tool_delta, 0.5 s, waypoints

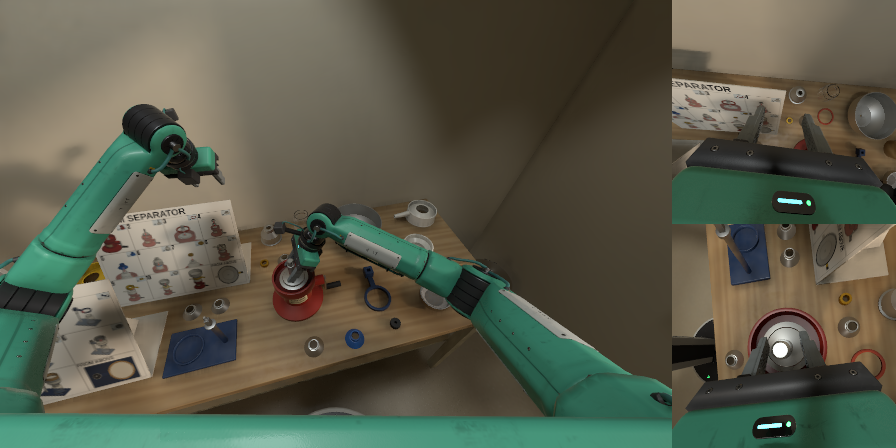R -131 596 388, -50 86 -14, -27 0 96, 45. L -334 372 518, -7 86 50, 99 -1 15, 56. Base. Camera 761, 0 72 70, 100 0 0

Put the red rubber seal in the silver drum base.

R515499477498500506500 L485526534498500503500 B500500500
